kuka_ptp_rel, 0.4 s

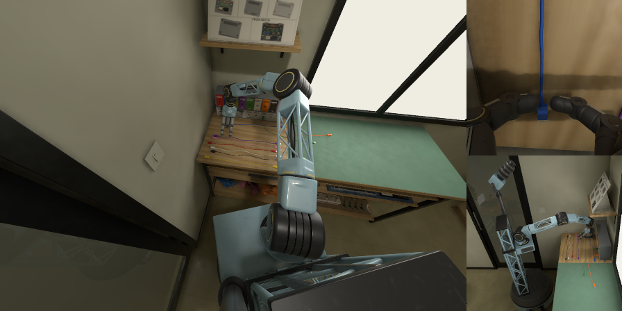R joints 22 69 44 71 -42 55 -139, 890 46 786, 1 13 -99, -96 28 3, 14, tips 0 -20 158, 30 125 157, 0 18 160, -30 125 157. Torso joints 484. Base. Camera 11 188 1625, 56 -12 -82, -21 -98 0

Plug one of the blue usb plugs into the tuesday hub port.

PTP_REL {A1 -0.61, A2 0.51, A3 -0.25, A4 -0.65, A5 -0.02, A6 -0.10, A7 0.53}
GRIP(14.2)
